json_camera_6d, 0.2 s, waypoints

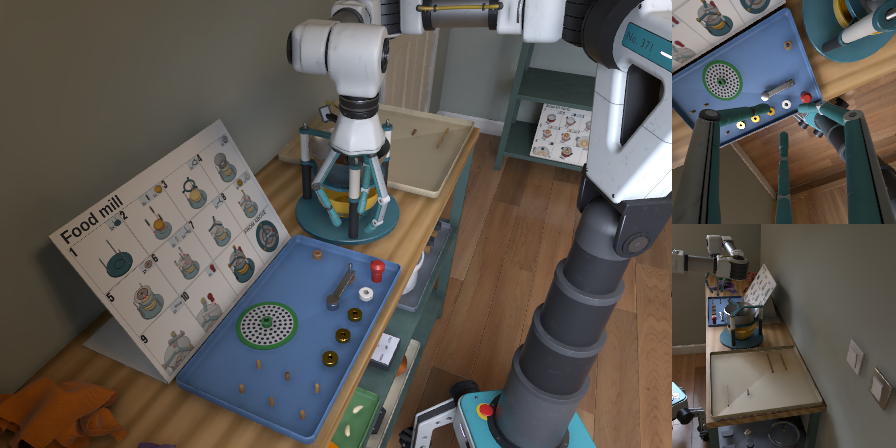R 34 -10 882, 0 79 61, 99 -10 13, 49, tips 0 -31 200, 27 15 199, -27 15 199. Base. Camera 717, 1 -79 -61
{"arm": {"position": [0.034, -0.010, 0.882], "rotation": [-0.168, -0.603, 0.780, 0.986, -0.103, 0.133], "gripper": 0.049, "thumb": [0.000, -0.031, 0.200], "index": [0.027, 0.015, 0.199], "middle": [-0.027, 0.015, 0.199]}, "base": [0.000, 0.000, 0.000]}

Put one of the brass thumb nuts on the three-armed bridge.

{"arm": {"position": [0.035, 0.064, 0.874], "rotation": [-0.471, -0.535, 0.701, 0.882, -0.286, 0.374], "gripper": 0.044, "thumb": [0.000, -0.028, 0.200], "index": [0.024, 0.014, 0.199], "middle": [-0.025, 0.014, 0.199]}, "base": [0.000, 0.000, 0.000]}
